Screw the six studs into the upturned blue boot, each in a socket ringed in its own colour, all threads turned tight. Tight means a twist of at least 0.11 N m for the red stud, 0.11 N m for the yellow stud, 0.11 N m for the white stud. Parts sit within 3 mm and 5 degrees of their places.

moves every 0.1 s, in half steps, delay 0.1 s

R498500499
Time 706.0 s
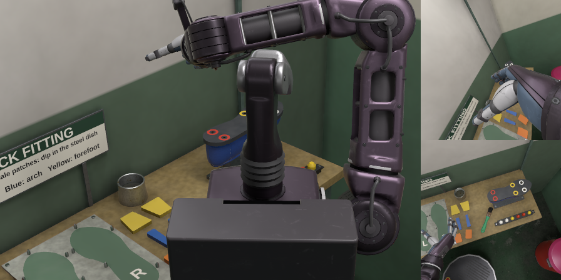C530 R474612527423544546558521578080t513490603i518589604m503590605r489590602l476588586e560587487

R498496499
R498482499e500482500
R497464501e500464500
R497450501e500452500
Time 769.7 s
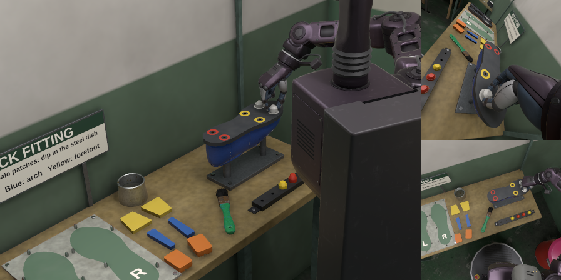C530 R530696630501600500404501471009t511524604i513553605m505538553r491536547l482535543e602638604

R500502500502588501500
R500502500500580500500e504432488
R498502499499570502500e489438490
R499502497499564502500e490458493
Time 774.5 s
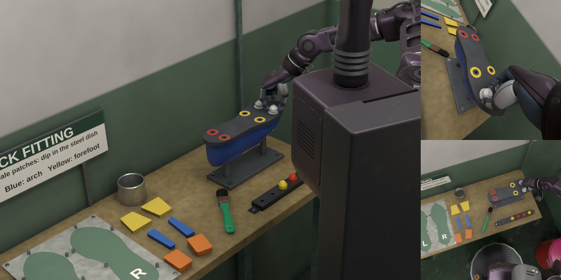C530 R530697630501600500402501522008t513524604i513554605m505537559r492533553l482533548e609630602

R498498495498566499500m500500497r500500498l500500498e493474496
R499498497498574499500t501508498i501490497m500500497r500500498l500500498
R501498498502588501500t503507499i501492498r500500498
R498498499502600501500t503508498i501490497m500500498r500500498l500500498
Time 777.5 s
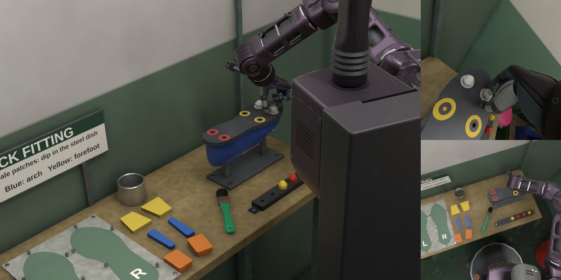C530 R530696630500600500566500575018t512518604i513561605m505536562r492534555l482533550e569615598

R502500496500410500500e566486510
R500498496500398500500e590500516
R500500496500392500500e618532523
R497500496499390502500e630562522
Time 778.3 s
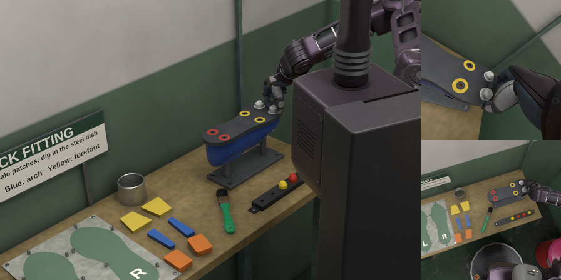C530 R530697630501600500437501577018t512518604i513561605m505536562r492534555l482533550e605623601

R498500499499414502500e529506495
R499498502501424503500e521520499
R499500502502428501500
R500500500500428500500
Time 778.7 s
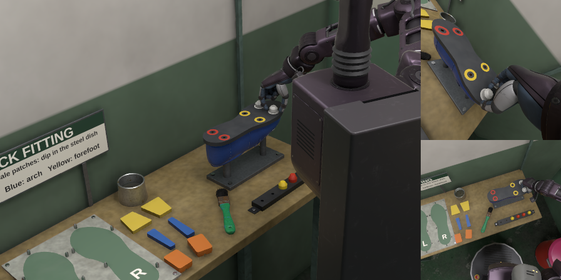C530 R530697630500600500406500533018t512518604i513561605m505536562r492534555l482533550e609627601

R499500497500420500500
R498498495500412500500
R498498495500406500500
R497498496500406500500e438534512
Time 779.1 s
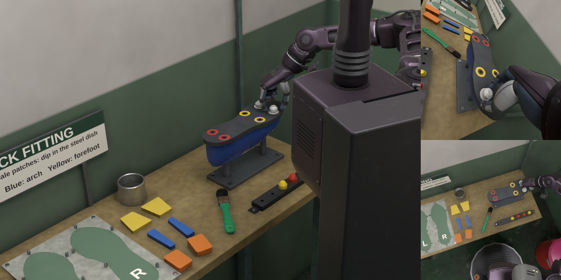C530 R530697630501600500401501484018t512518604i513561605m505536562r492534555l482533550e608637602

R497500496499418502500t500509501i499496500
R497498496502440501500e448504506
R499498497502468501500t500504500i500495500
R499498497501500498500t500499499i500495500
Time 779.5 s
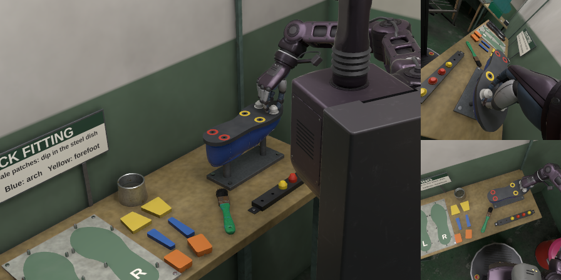C530 R530696630500600500422500438011t513523605i512557605m505536562r492534555l482533550e596642604

R499500497501532498500i500495500
R499500497501562498500t501507499i501496499
R501498498502584501500t501512498i501493498m500500498r500500498l500500498
R501498498502594501500t502515496i502490496m500500497e560452487
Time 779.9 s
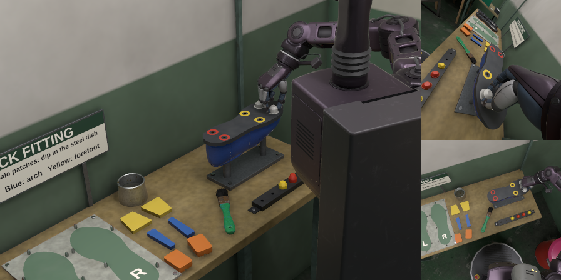C530 R530697630501600500408501462010t512523604i513554605m505537562r492534555l482533550e601641604

R499498497500592500500t502513497r500500497l501500498
R499498497500586500500i502488496m500500497l501501498
R497498496499576502500r500500498e489418490
R497498496499568502500m500500497r500500498l500500498e482432491
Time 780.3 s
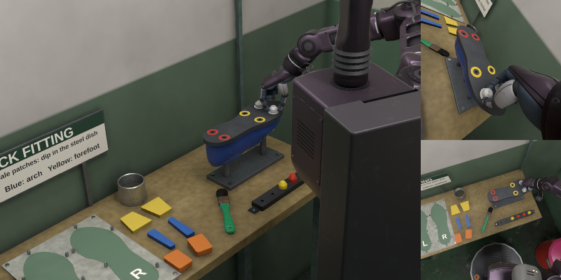C530 R530697630501600500404501528008t512525604i514555605m506537558r492534552l483534547e608625601

R498498495499566502500e493476496
R499500497500576500500i501488497m500500497r500500498l500500498
R499498497500590500500
R498498499502600501500t505511497i501489497m500500498r500500498l500501498
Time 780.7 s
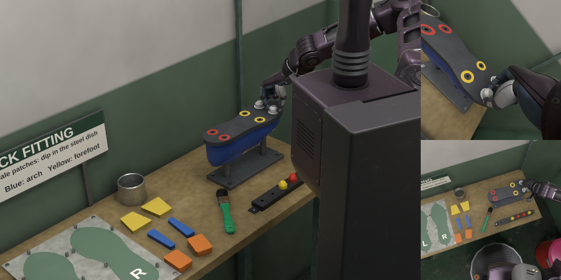C530 R530697630501600499424501565007t511526604i514555605m506537555r492534550l482534545e607622601

R498498499502606501500
R498498499502612501500e428504511
R496498498500612500500i501487496m500501499r499501499l500501499e400480504
R496500498499612497500e384454492
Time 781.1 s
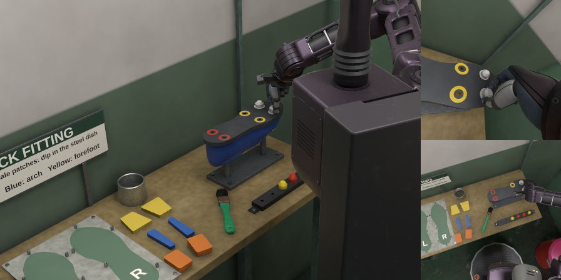C530 R530697630499600500495500600008t513525605i513555605m506537554r492534548l482535543e593624603

R499498497499610497500e373444477
R499498497501606498500i501489497r500501499e382458473
R499498497501594498500t501508498i501492498e407482476
R499498497501570498500t500503499i500498499r500500501
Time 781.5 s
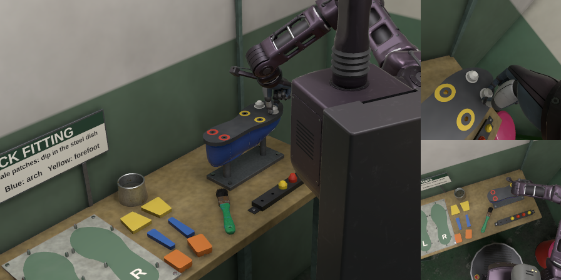C530 R530697630500600500555500583008t513525605i512555605m506538553r492535547l482535543e575616600

R499498497500542500500t500499500i500501500r500499501e464504491
R499498497500508500500t500497500i500503500
R499498497500478500500t501494500i500505500m500500501
R500498496498446499500t501494500i500505500m500499504r500500503l500498502
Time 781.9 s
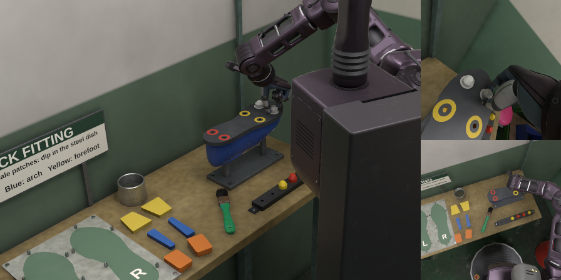C530 R530697630500600500572500570012t512522605i512557605m506538553r492534548l482535543e567616597

R502500496498422499500t500496500i500503500m500500505l501497503
R501500498500402500500m500500505r500501504l500499504e577488511
R499500497500394500500m500500505r500500504l500500503e604518520
R498500495500390500500m500499504r500500504l500500502e626550524
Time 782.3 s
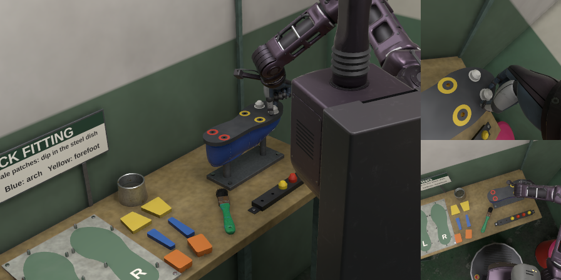C530 R530697630500600500515500599019t513517605i512561605m506537559r492534553l482533547e582614600

R499498497500390500500r500499502e632566518
R501498498500392500500r500500502l500500501
R500500500499396502500r500500501l500500501e588530494
R499500497499400502500l500500501
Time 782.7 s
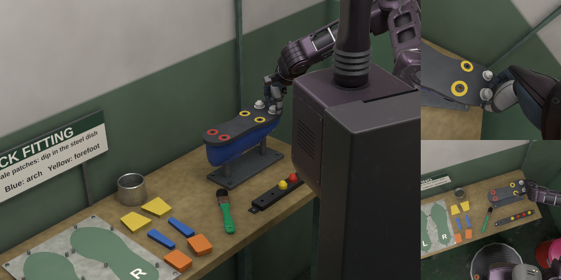C530 R530697630501600500451501587019t513517605i512561605m506536562r492534555l482533548e600622602

R499500497499408502500l501500502e535502493
R498498499500420500500e521512497
R497498501502428501500i500499500
R499500502500430500500
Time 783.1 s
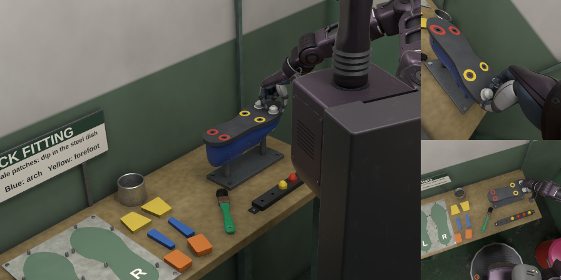C530 R530697630501600500410501544019t513517605i512561605m506536562r492534556l482533550e608624601

R500500500500426500500
R499500497500416500500
R498498495499408502500
R498498495499406502500
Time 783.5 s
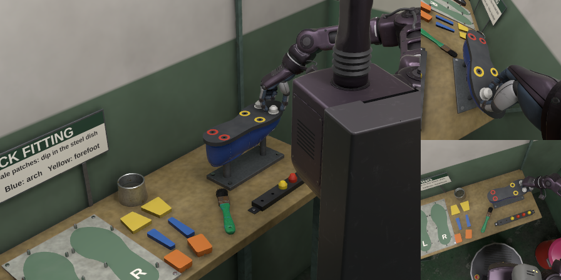C530 R530697630501600500400501492018t513517605i512561605m506536562r492534556l482533550e609635602

R497500496500410500500t500505500i500496500e432520511
R497500496502428501500t500506500
R497498496502450501500i500496500
R500498496500474500500t500505500i500496500
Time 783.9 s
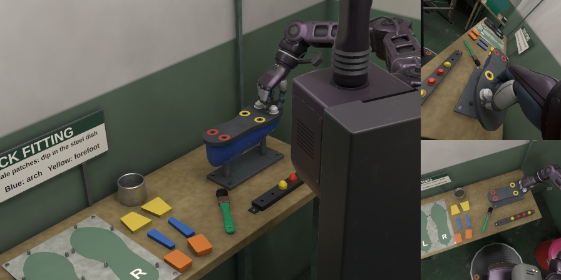C530 R530697630500600500419500441012t513522605i513557605m506536562r492534556l482533550e598641604

Rt500500499i500496500
Rt500501500
Rt501505499i501496499r500500499
Rt501510498i502492498m500500498r500500498l500500498
R498500499501506498500t501513496i502489496m500500497r500500497
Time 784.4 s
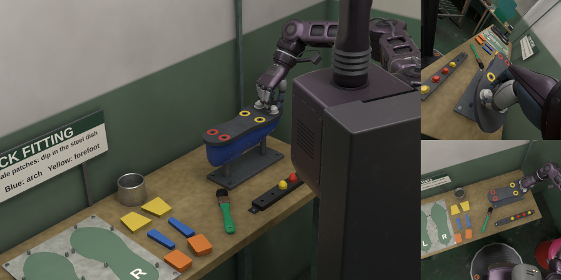C530 R530696630500600499424499435010t513523605i513555605m506536562r492534555l482533550e595642604

R499500497500518500500i501490497l500500498
R499500497502538501500t501512497i501489497m500500497r500500498l500500498
R499498497502562501500r500500498e558480495
R499498497501582498500m500500497r500500498l501500498
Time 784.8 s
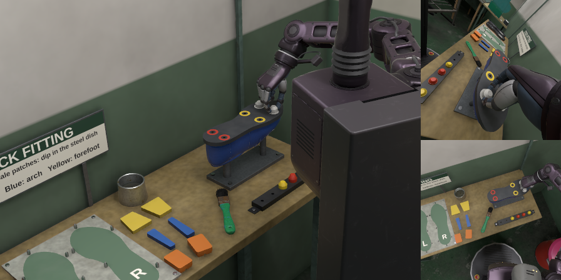C530 R530697630500600500414500450008t513524604i513554605m506536558r492534552l482533547e601641604

R500500500500592500500r500500498
R498500499500590500500e538440487
R498500499500586500500m500500498r500500498l500500498
R498500499500578500500
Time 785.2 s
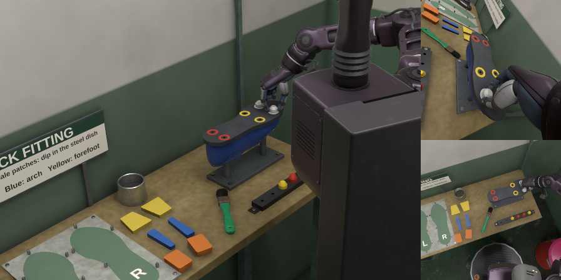C530 R530697630501600500400501508008t513525604i513554605m506536556r492534550l483533545e609629602

R499500497499568502500e484438492
R500500496499566502500m500501499r500501499l500501499e497480496
R499500497500576500500
R500500500500590500500
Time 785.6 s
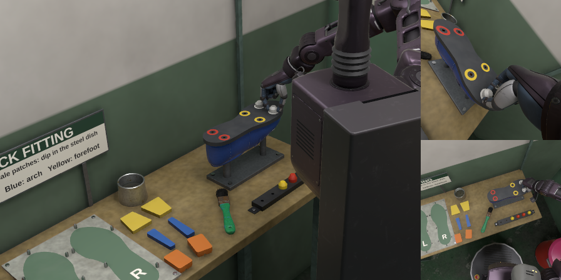C530 R530697630501600500412501548008t512525604i513554605m506537554r492534549l482534544e607622601

R500500500502600501500m500501499r499501499l500501499
R498500499502606501500
R498500499500610500500e428504511
R499500497500612500500e403476503
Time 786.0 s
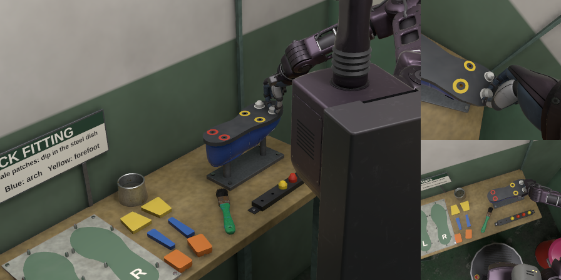C530 R530697630500600500468500595009t513525604i513555605m506538553r491535547l482535543e598626603

R499500497501612498500e382452491
R499500497501610498500e373444477
R501498498501602498500e386458473
R501498498500592500500t501508498i501492498r500501500e410484478
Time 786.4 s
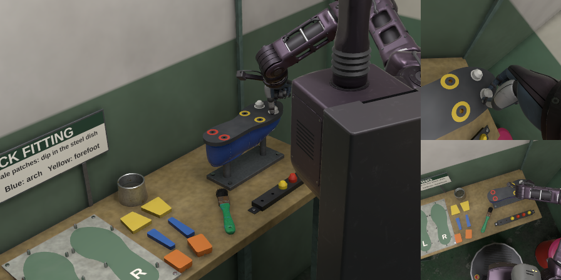C530 R530697630500600500533500594009t513525604i513554605m506538553r491535547l482535543e581618601

R499498497500568500500t500502499i500498499r500501500
R499498497500540500500t500499500i500502500r500499500e467502490
R500498496500506500500t500497500i500504500r500499500
R499498497500476500500t500495500i500505500
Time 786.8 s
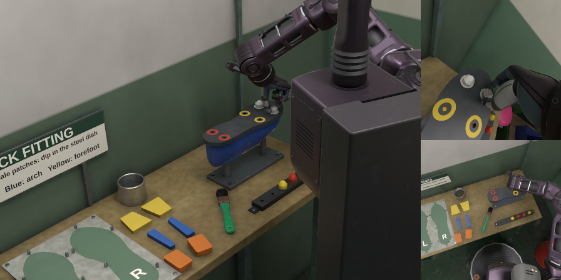C530 R530697630500600500574500567011t513523604i513555605m506538553r491535547l482535543e568617598

R499498497500444500500t500495500i500505500m500499504r500499502l500499501
R501500498500420500500i500503500m500500505r500499505l500498504
R501500498500402500500i500501500m500500505r500500504l500499503e578492514
R500500496500394500500m499500505r500500503l501499505e606518521
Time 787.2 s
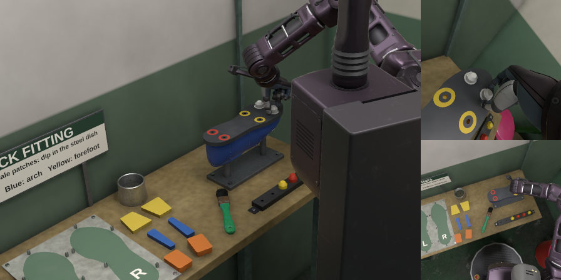C530 R530697630500600500549500587018t512518605i513561605m506537556r492534550l482534544e573614598

R498500495499392502500r500500502e626550524
R499500497499392502500m500499503l500500503e628562516
R500498500500392500500r500500502
R500498500502394501500l500500501e583530494
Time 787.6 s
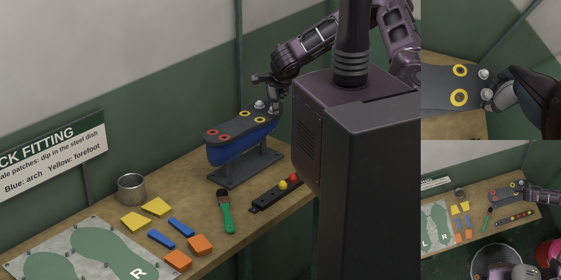C530 R530697630500600499477501597019t512518605i513561605m505537561r492534553l482533549e595620602

R497500496500400500500m500500501r500500502
R499500497499408502500e537506494
R500498500499420502500e523516498
R499500502500428500500
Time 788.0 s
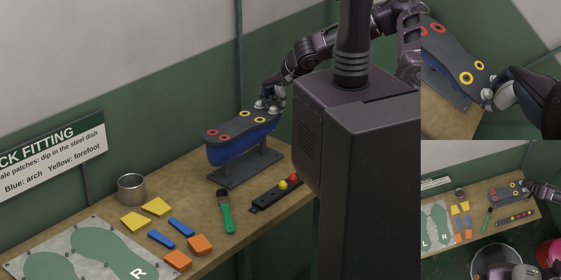C530 R530697630501600500420501560018t512518605i513561605m505536562r492534555l482533550e607623601

R500500500500428500500
R496500498500424500500
R497498496500416500500
R498498495500410500500
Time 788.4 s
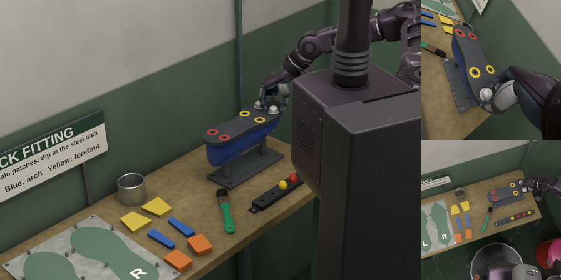C530 R530697630501600500401501514018t512518605i513561605m505536562r492534555l482533550e610632602

R498498495501406503500
R497500496501410503500t500505500i500496500e434524512
R499500497500428500500i500490500
R499498497500452500500t500505500i500495500
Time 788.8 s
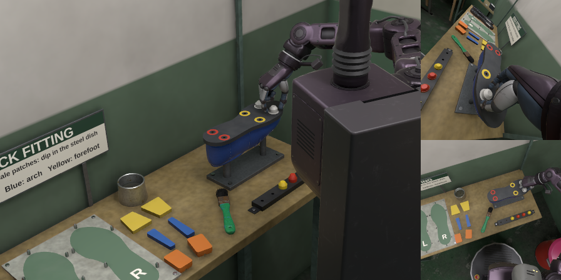C530 R530697630500600500411500454017t513519605i513560605m505536562r492534555l482533550e601642604

R499498497500486500500t500505500i500495500
R501500498501516498500t500501500i500498500
R501500498501548498500t500505498i501493498m500500499r500500499e545484495
R499500497503574499500t501509497i502489496m500500497r500500497l500500498
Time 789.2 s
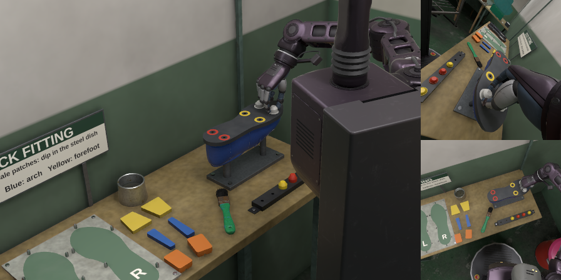C530 R530697630500600499419500441010t513523605i513555606m505536562r492534555l482533550e597642604

R499498497502590501500t502511497i502487496l501500498
R501498498502594501500m500500497e551446487
R501498498500590500500m500500497r500500498l501500498
R499498497500582500500r500500498
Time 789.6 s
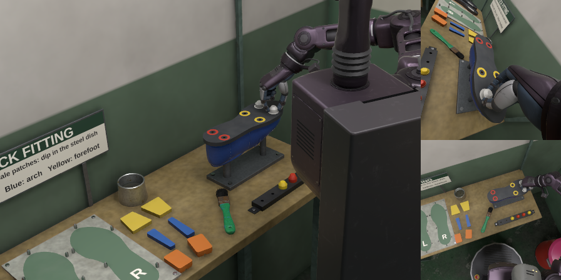C530 R530697630501600500400501501009t512524604i513554605m506537559r492534553l483533548e609631602

R499498497500572500500m500500497r500500498l500500498
R500500496500566500500e487454494
R501500494500570500500m500500498r500500498l500500498e503500499
R502500496499582502500m500500498r500500498
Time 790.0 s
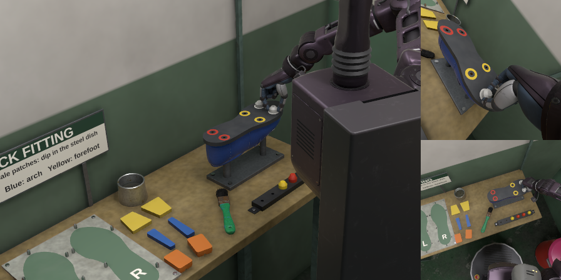C530 R530697630501600500412501548009t512524604i513554605m506537555r492533550l482533546e607622601

R501500498502596501500
R499498497502604501500
R499498497502608501500m500501499r500501499l500501499e434506512
R499498497500610500500e411488508
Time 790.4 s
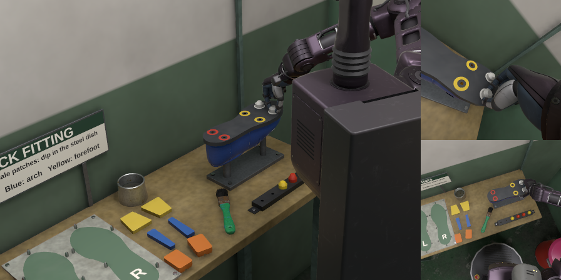C530 R530697630500600500451500587009t513524604i513554605m506537554r492533549l482533544e604626602

R498500495499612497500e389464499
R498500495499612497500e374448484
R500498496501606498500t502510497r500501499l500501499e375446474
R500498496501600498500i501489497e393472474
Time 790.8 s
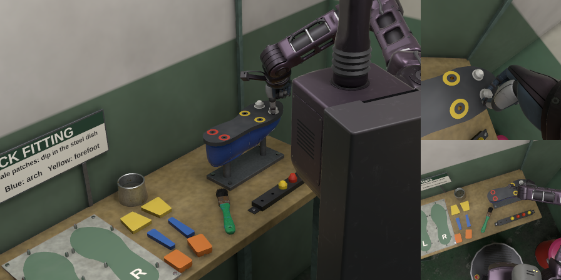C530 R530697630500600500524500597009t512524604i513554605m506538553r492534548l482534544e584620602

R497498496500580500500t501505499i500495499e427494482
R497498496500558500500t499500500i500501500r500499501l500499501
R500498496500532500500t500498500i501502500e472502493
Rt501496500i501504500
